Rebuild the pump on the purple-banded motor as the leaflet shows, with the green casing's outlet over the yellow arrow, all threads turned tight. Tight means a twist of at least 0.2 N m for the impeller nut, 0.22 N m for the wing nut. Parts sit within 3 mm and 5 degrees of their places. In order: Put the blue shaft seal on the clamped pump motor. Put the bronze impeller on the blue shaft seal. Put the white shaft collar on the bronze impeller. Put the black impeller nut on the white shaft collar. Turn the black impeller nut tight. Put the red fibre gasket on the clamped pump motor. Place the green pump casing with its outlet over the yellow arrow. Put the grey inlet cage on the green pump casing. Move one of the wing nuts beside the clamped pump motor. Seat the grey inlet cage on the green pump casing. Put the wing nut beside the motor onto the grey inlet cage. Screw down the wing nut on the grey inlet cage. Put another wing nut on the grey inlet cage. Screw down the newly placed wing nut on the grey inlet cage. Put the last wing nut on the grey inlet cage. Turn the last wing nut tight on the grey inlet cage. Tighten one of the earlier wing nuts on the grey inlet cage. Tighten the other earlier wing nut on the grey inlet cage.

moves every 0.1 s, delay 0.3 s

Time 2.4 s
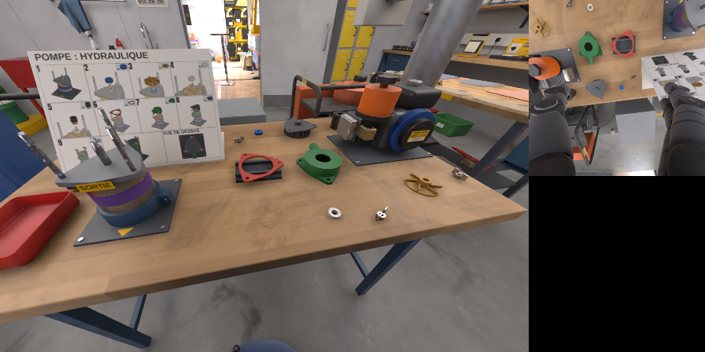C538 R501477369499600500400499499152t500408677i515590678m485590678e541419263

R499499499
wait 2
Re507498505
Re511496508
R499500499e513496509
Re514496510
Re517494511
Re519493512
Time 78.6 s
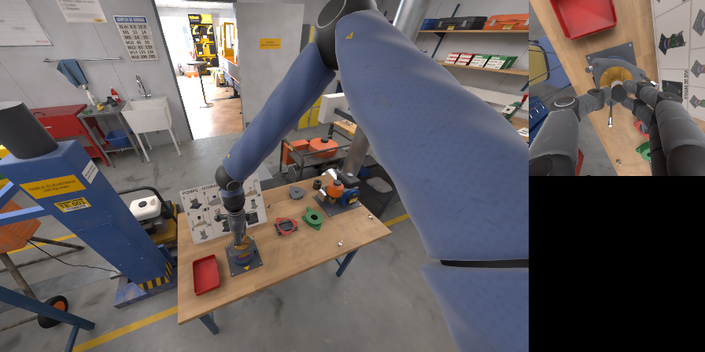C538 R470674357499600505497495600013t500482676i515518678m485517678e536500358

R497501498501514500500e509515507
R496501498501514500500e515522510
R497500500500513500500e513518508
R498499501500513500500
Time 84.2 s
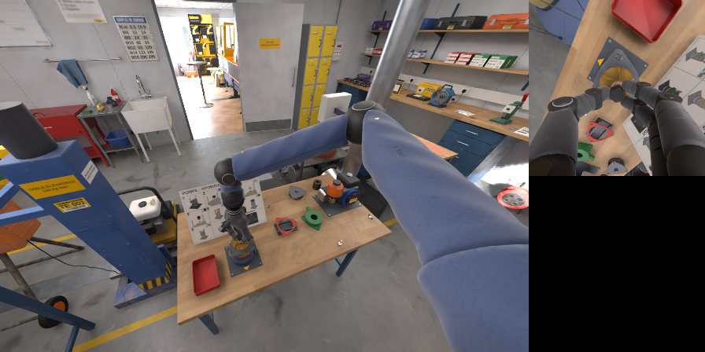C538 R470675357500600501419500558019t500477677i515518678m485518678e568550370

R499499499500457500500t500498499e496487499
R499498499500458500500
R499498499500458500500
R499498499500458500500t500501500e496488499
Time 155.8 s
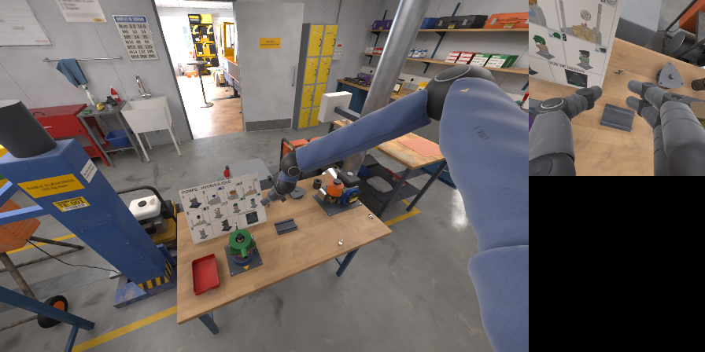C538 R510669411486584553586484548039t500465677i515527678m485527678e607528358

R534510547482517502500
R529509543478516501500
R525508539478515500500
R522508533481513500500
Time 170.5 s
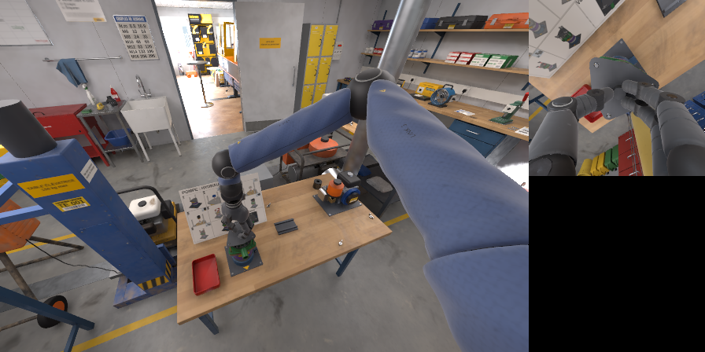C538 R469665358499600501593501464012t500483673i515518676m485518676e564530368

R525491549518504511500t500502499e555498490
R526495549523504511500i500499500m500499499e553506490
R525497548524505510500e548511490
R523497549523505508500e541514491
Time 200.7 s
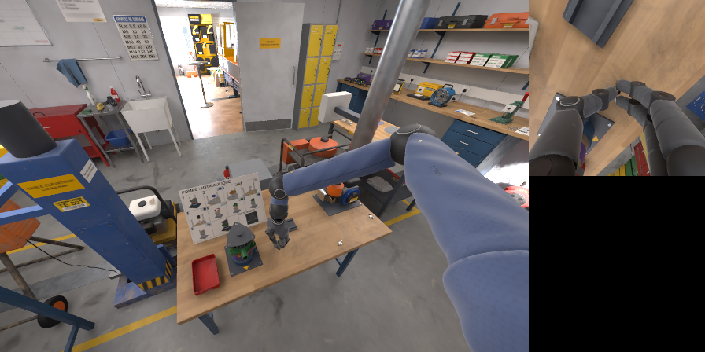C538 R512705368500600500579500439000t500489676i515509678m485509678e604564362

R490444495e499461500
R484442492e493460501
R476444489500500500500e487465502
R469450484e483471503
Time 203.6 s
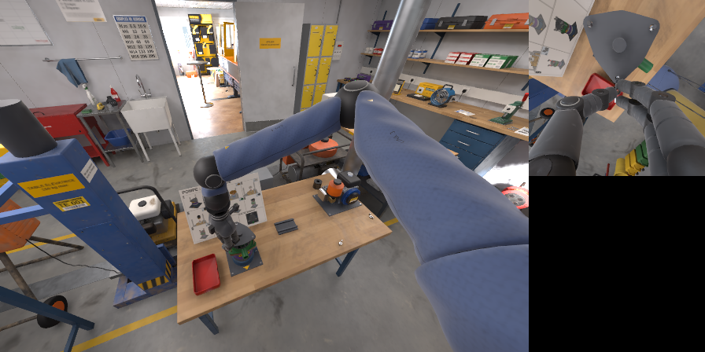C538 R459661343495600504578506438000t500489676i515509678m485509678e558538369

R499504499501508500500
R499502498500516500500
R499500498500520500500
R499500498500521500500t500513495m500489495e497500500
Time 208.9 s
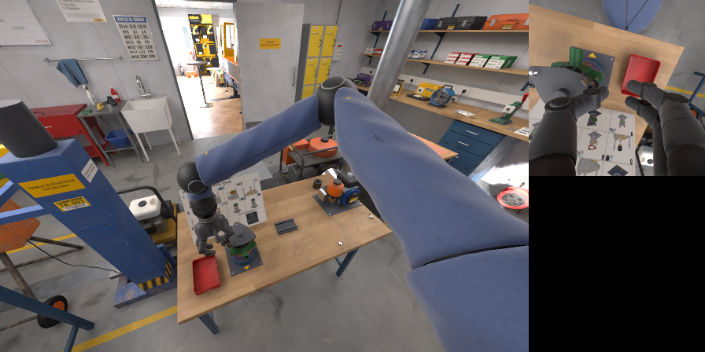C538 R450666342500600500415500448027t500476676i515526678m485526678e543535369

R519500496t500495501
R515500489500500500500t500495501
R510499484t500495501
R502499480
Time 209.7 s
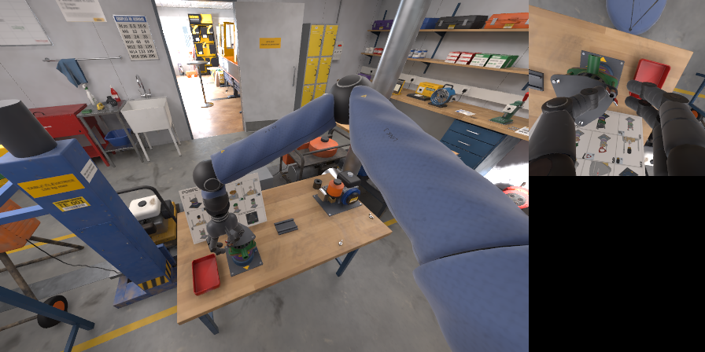C538 R460666342500600500415500447033t500470677i515526678m485526678e552535369

R481499506t500506499
R485500515t500506499e495499500
R491500520t500503499
R501500519
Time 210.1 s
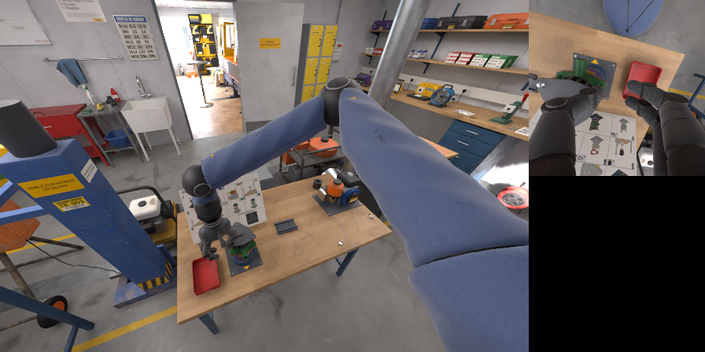C538 R454666337500600500415500447034t500469677i515526678m485526678e545536369

R509500516
R515499510t500497501
R519499504t500495502
R518499495
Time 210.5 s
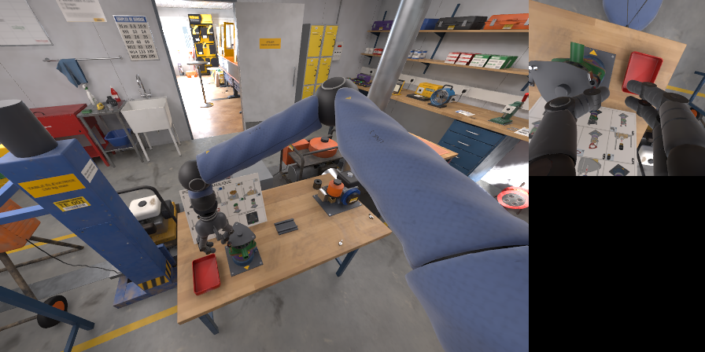C538 R451667344500600500415500448026t500477675i515526678m485526678e545536368

R515500488t500495501
R509500483t500496501e506500500
R501499480e498500500
R492499481e490502500
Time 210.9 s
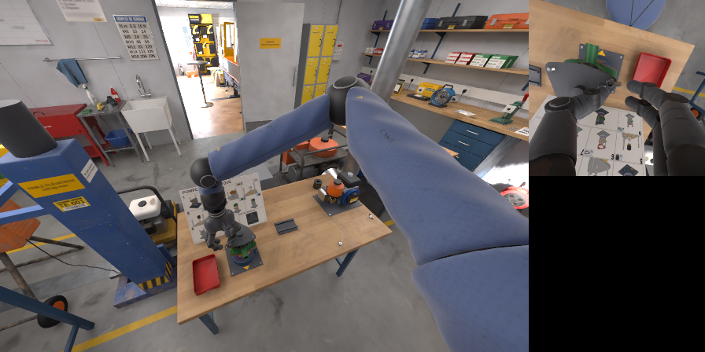C538 R457666346500600500415500447028t500475676i515526678m485526678e552535369

R486499485e486503500
R482500492t500503499e485502500
R480499499t500504499
R481499507t500506498
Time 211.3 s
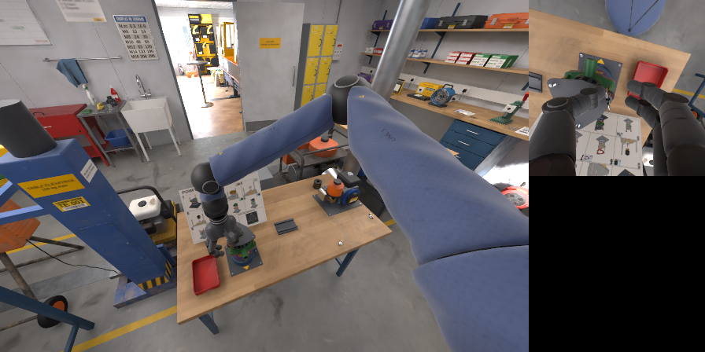C538 R459666339500600501415500447034t500469678i515526678m485526678e550535369

R485500516
R493500520t500503499
R501500520
R510500516
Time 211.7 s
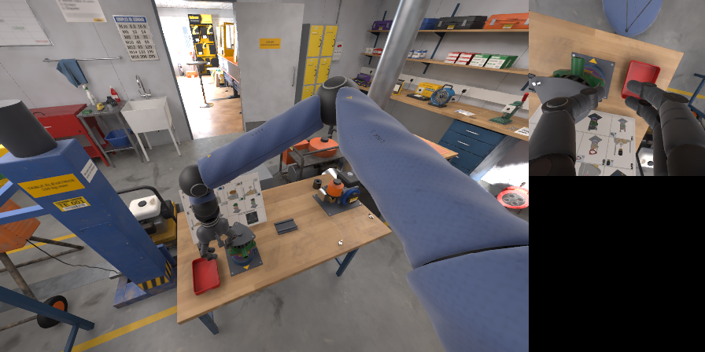C538 R452666339500600500415500448032t500471677i515526678m485526678e543535369

R516499510t500497501
R518499502t500496502
R518499494t500495502
R514500487
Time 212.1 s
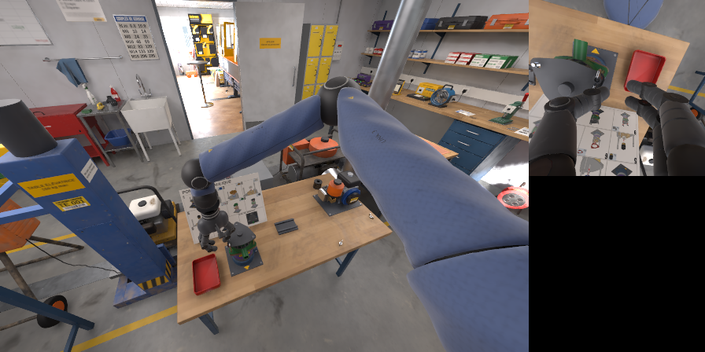C538 R452667346500600500415500448026t500477675i515526678m485526678e547536368

R508500483t500496501e504500500
R499499480e496500500
R492499481e490502500
R485500486t500502499e485503500
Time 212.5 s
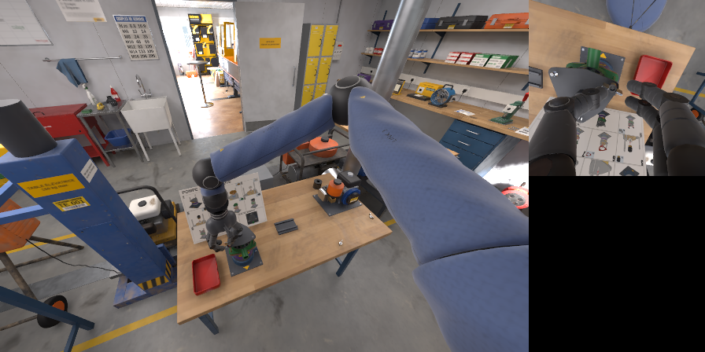C538 R459667345500600500415500447030t500473677i515526678m485526678e553535369

R481499493t500503499
R480499501t500505499
R482499509t500506499
R486500517t500506499
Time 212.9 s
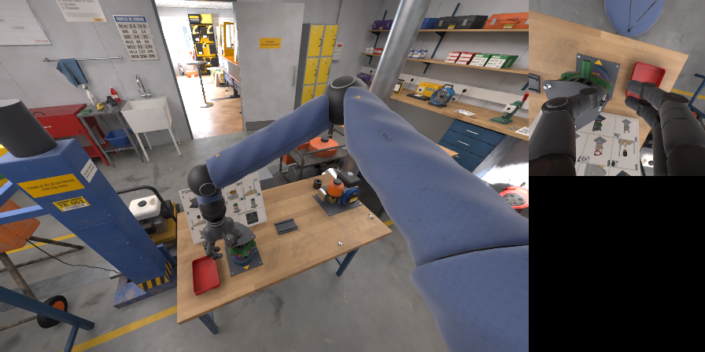C538 R457667338500600501415500447035t500468678i515526678m485526678e548535369

R494501520t500502499
R503500519
R511499515
R516499508t500496501
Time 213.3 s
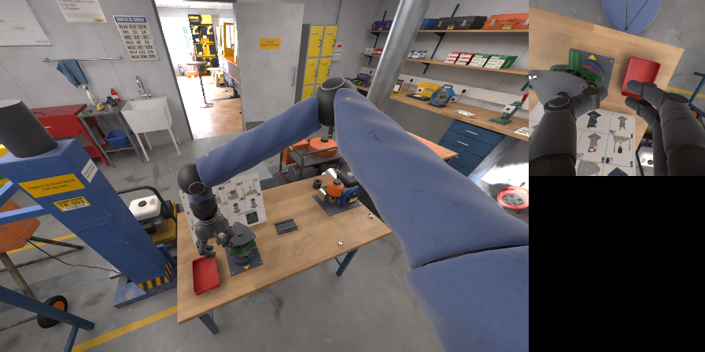C538 R450667341500600500415500448028t500475676i515526678m485526678e543536369

R519499502t500495501e521498501
R518499493t500494502e516497500
R514499488
R508500490t500496501
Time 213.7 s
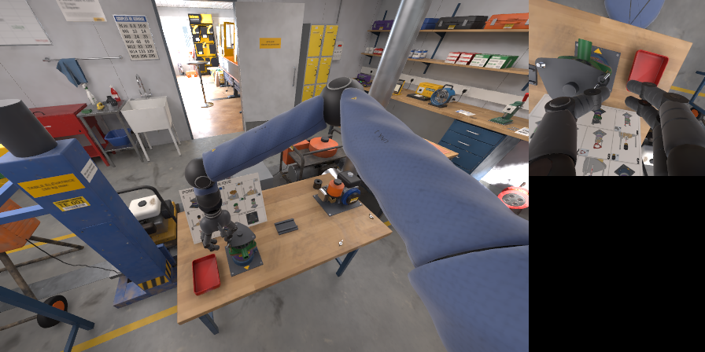C538 R454667347500600500415500447026t500477675i515526678m485526678e549536369

hold
hold
Rt500501500
R499497499
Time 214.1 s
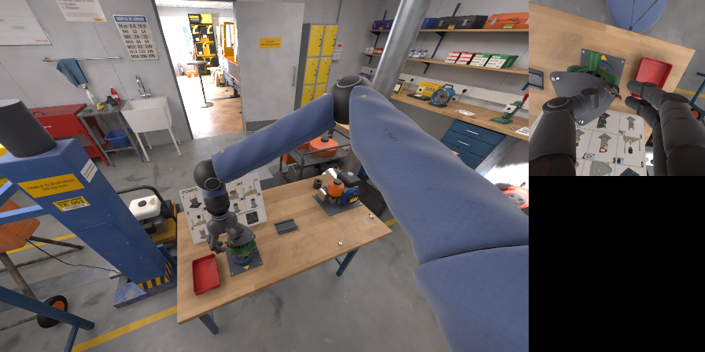C538 R460667344500600501415500447032t500471677i515526678m485526678e553535369

R499489499t500505498i500497499m500497499
R499480498t500511497i500493498m500493498
R501472499500501500500t500515495i500490497m500489497
R508471501500503500500t500513496i500491497m500490497
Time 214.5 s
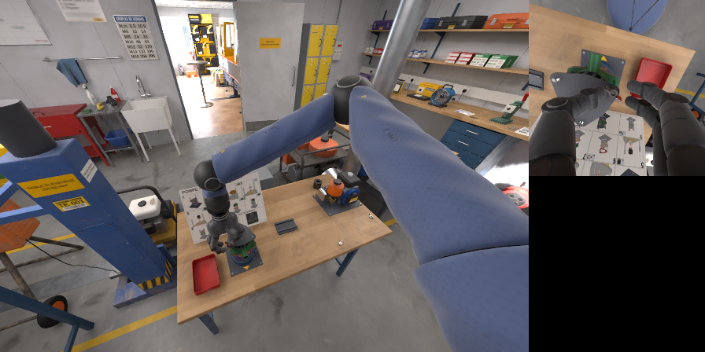C538 R460667344500600500415500447033t500470677i515526678m485526678e553535369

R529482506502508502500t500495502i500504502m500504502e539487496
R549496511505512504500t500491504e561496495
R561505513508515506500e574505492
R564509513509516506500e574509488
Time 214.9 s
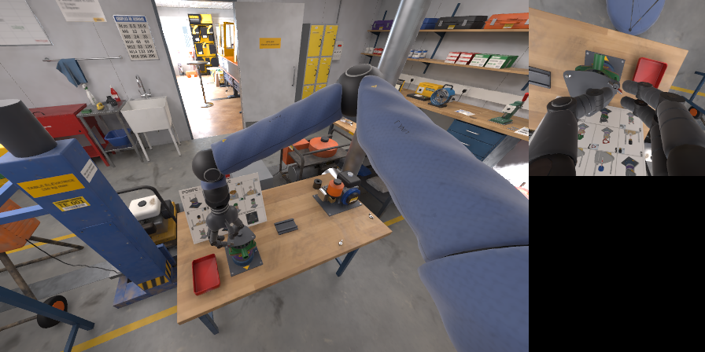C538 R462656344500600500414500449010t500484673i515517675m485516675e557528368

R562509512508516505500e572511485
R559510512507516503500e567512483
R558511513504515501500e563512480
R558511513501515500500e563511476
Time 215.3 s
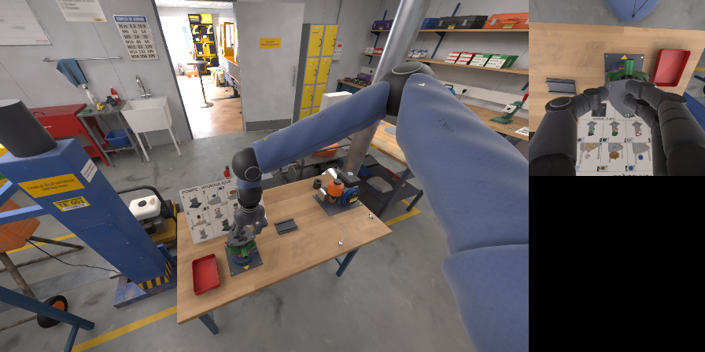C538 R486657351492599512405497468025t500475677i515523678m485523678e586528364

R559510514501516500500e560510473
R560511514501516500500e559510470
R560511514502516500500e556510468
R559511513503516500500e553512466
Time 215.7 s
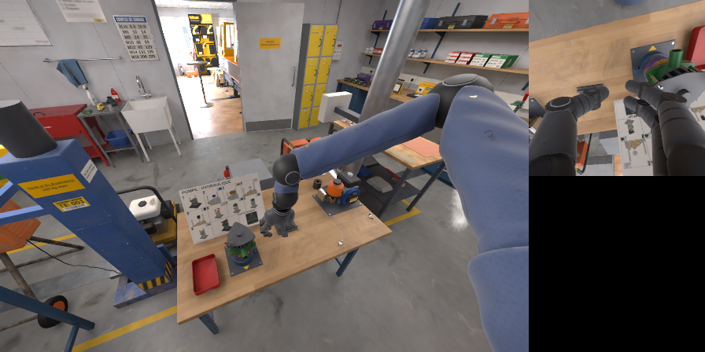C538 R512662357492598519401494490025t500475677i515523678m485523678e614533356

R558511513505515500500e552513463
R558510513506515500500e549514461
R559511513505516500500e547513459
R559513513503516501500e542512459
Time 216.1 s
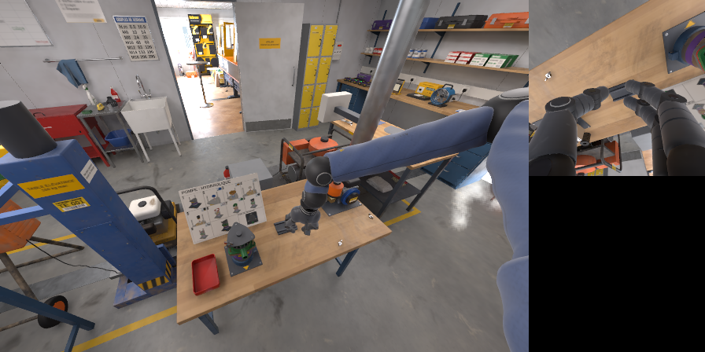C538 R538668364496597523401493515025t500475677i515523678m485523678e637537343

R559514514496515501500
R558516515489515501500
R556519516484515503500e518508479
R553523516483514504500e509509489
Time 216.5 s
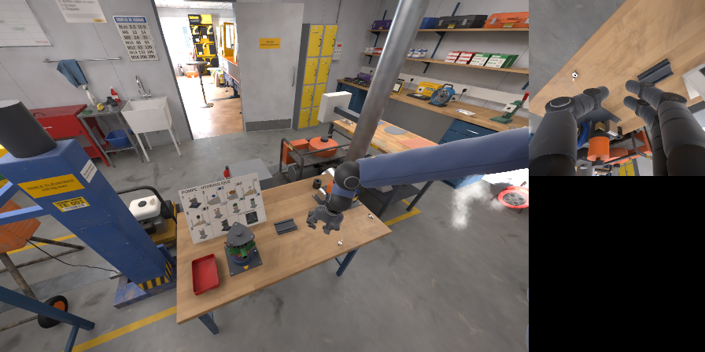C538 R565673371501596529408490537025t500475677i515523678m485523678e657541326

R545527513487512503500
R533529508492509502500
R519524504496505500500
R507517501e503522499
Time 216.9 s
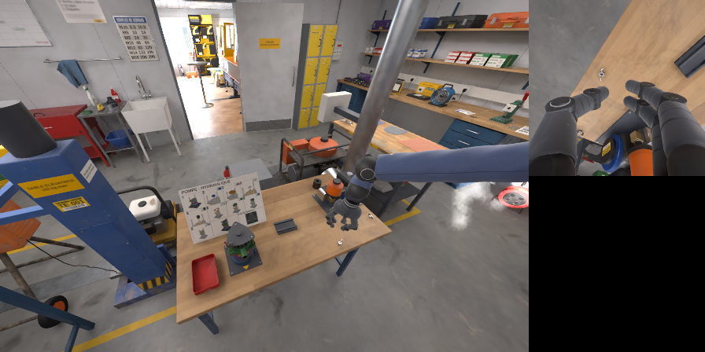C538 R589682378501600508418496558025t500475677i515523678m485523678e665545317

R500509499e505519497
hold
R498498499501500500500
hold
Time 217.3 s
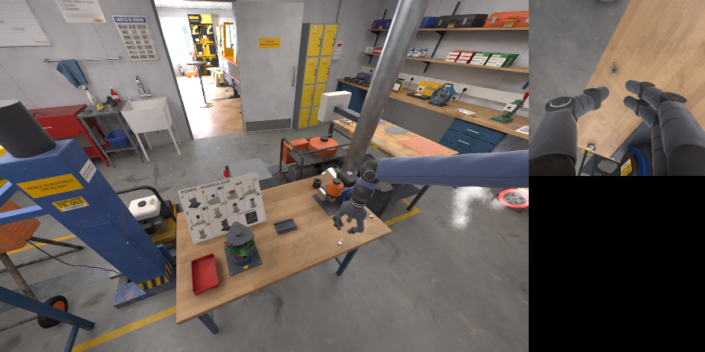C538 R599694380500600499424500565025t500475677i515523678m485523678e666553316

hold
R497507495
R495517491500499500500
R494525489500497500500
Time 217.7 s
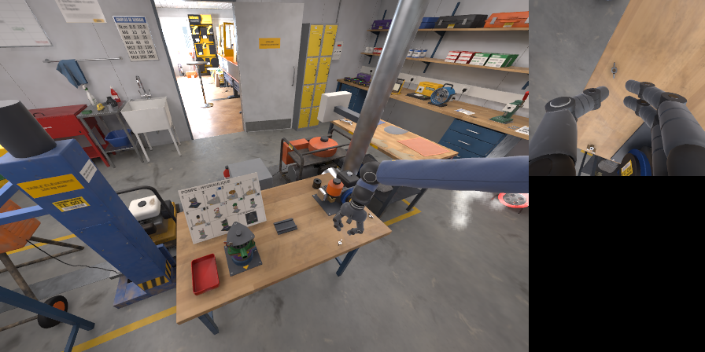C538 R600694380500600500424500565025t500475677i515523678m485523678e667554315

R494528489
R495526490501498500500e497513503
R497521493
R499515497
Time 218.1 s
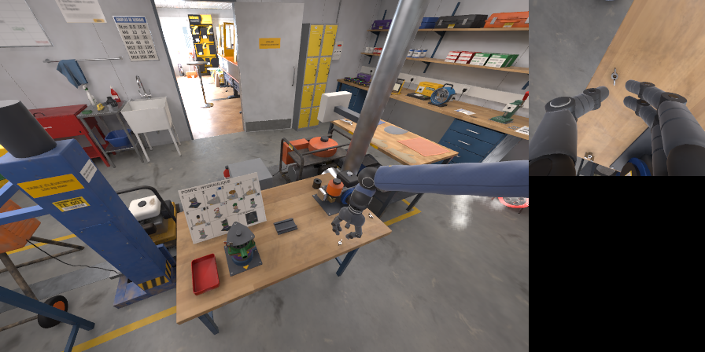C538 R598701378500600500422500563025t500475677i515523678m485523678e666558316

R499513498500500500500
R499509500
R499506500
R499502499
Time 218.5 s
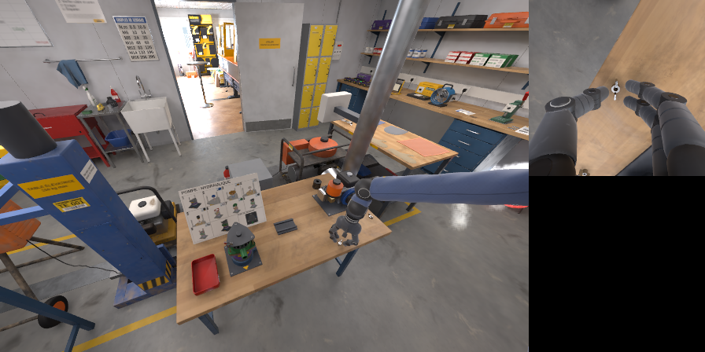C538 R597712375500600500421500562025t500475677i515523678m485523678e665564318

Rm500501500
hold
hold
R499497499t500505500i500495500m500496500
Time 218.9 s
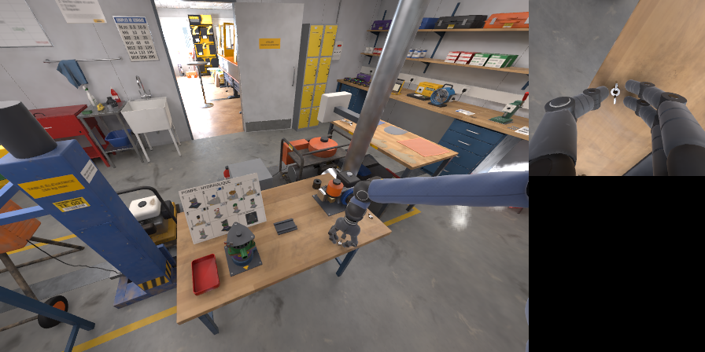C538 R597715375500600500421500562025t500475677i515523678m485523678e664565319

R499493499
R499493499t500505500i500495500m500495500
Rt500505500i500495500m500495500
Rt500505500i500495500m500496500
Rt500505500i500495500m500495500
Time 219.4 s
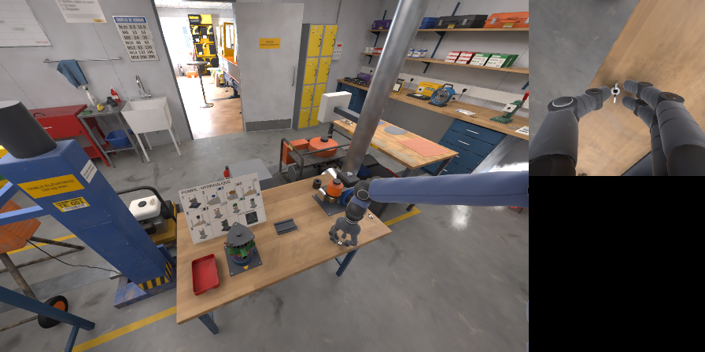C538 R597714375500600500421500562018t500479676i515519678m485520678e664565318

R499498499t500505500i500495500m500495500
Rt500505500i500495500m500495500
Rt500505500i500495500m500495500
Rt500505500i500498500m500495500
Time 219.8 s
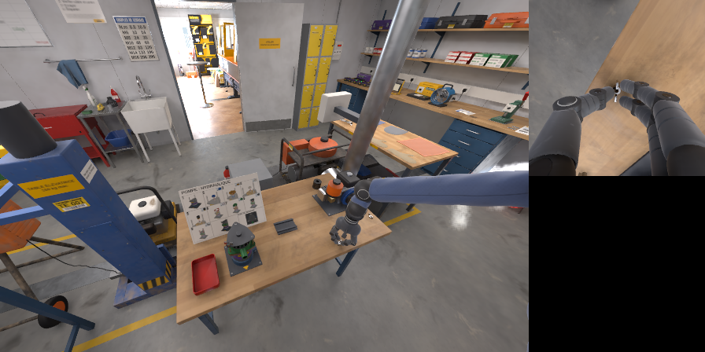C538 R597713375500600500421500562006t500485677i515514678m485514678e664565318

Rt500503499i500497499m500498499
Rt500508496i500493497m500494497
Rt500513493i500489495m500490495
Rt500511494i500491496m500491496
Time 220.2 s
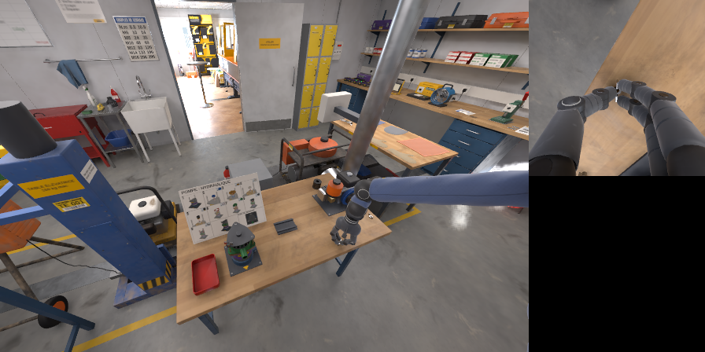C538 R597713375500600500421500562000t500489677i515511679m485511679e665565318

R499496499t500508496i500493497m500493497
R499493499
R499490499
R499489499
